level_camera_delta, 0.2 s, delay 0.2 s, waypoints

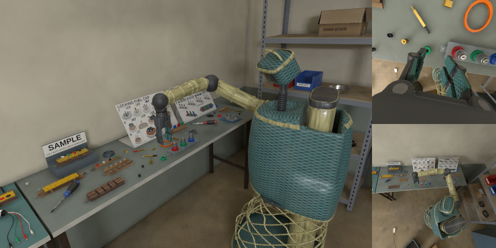R -160 615 1250, 0 100 1, 77 -1 64, 46. Base. Camera 735, -2 39 92, 100 6 0

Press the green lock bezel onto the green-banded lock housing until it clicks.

R476545476499498500500 B500500500
